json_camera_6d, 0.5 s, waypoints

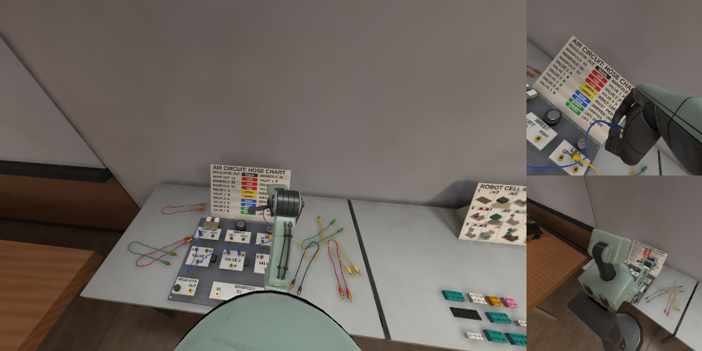R 38 132 750, -2 66 75, -1 -75 66, 0, tips 22 42 129, 24 67 132, 8 54 75, -13 52 67. Base. Head 3 44. Camera 889, 0 -72 -70
{"arm": {"position": [0.038, 0.132, 0.750], "rotation": [-1.000, -0.006, -0.022, -0.010, -0.755, 0.656], "gripper": 0.000, "thumb": [0.022, 0.042, 0.129], "index": [0.024, 0.067, 0.132], "middle": [0.008, 0.054, 0.075], "ring": [-0.013, 0.052, 0.067]}, "base": [0.000, 0.000, 0.000], "head": [0.053, 0.769]}

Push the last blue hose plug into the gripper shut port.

{"arm": {"position": [-0.056, 0.165, 0.780], "rotation": [-0.919, -0.228, -0.321, -0.037, -0.762, 0.647], "gripper": 0.000, "thumb": [0.025, 0.062, 0.118], "index": [0.029, 0.047, 0.118], "middle": [0.008, 0.054, 0.075], "ring": [-0.013, 0.052, 0.067]}, "base": [0.000, 0.000, 0.000], "head": [0.053, 0.770]}
